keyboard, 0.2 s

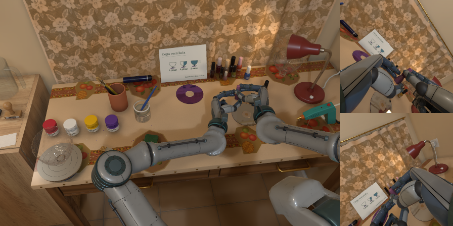R 235 706 707, -63 34 70, 72 -9 69, 8, tips 15 35 122, 23 59 122, 6 58 123, -8 29 63, -17 31 56. L 224 743 709, 83 2 56, 56 -3 -83, 24, tips 15 -28 122, 24 -67 123, 7 -67 123, -9 -32 78, -18 -32 70. Camera 1654, -1 76 65, 100 2 0

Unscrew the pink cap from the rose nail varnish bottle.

R> x8 L> s1 x1
